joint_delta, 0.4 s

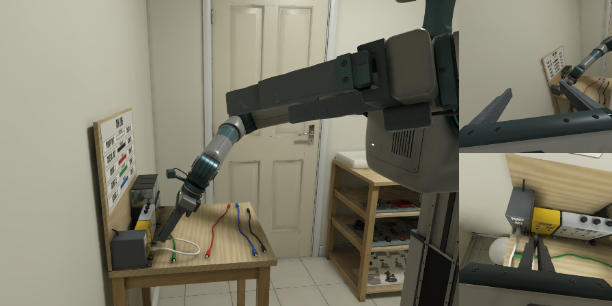R joints 73 41 -100 101 -141 62 78, 706 -224 907, 53 -1 -85, -1 -100 0, 11. L joints 28 43 26 136 -90 84 -6, 513 300 1349, 69 -68 -23, -72 -68 -16, 128. Torso joints 830. Base. Camera 613 656 1380, -13 -96 -23, -99 13 0

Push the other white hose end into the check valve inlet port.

R500495502487505496492489 B500500500
